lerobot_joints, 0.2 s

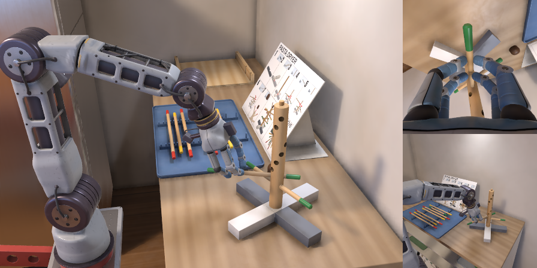R joints 12 -9 118 3 47 -77, 747 -87 131, 41 -5 -91, 42 90 14, 9, tips 18 -12 147, 18 14 147, -18 11 146, -18 -12 146. Torso joints 119. Camera 568 -958 722, 10 87 -48, 99 -13 -4
{"j1.pos": 12.4, "j2.pos": -8.9, "j3.pos": 117.7, "j4.pos": 2.9, "j5.pos": 47.0, "j6.pos": -77.2, "grip.pos": 7, "thumb_x.pos": 18.2, "thumb_y.pos": -11.5, "thumb_z.pos": 147.3, "index_x.pos": 18.4, "index_y.pos": 13.8, "index_z.pos": 146.9, "middle_x.pos": -18.4, "middle_y.pos": 11.2, "middle_z.pos": 146.3, "ring_x.pos": -18.4, "ring_y.pos": -11.5, "ring_z.pos": 146.4, "t1.pos": 118.8}

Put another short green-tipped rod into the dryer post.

{"j1.pos": 12.4, "j2.pos": -8.1, "j3.pos": 116.5, "j4.pos": 2.8, "j5.pos": 47.5, "j6.pos": -77.2, "grip.pos": 0, "thumb_x.pos": 18.2, "thumb_y.pos": -4.5, "thumb_z.pos": 143.2, "index_x.pos": 18.4, "index_y.pos": 4.3, "index_z.pos": 142.3, "middle_x.pos": -18.4, "middle_y.pos": 3.3, "middle_z.pos": 142.2, "ring_x.pos": -18.4, "ring_y.pos": -3.6, "ring_z.pos": 142.3, "t1.pos": 118.8}
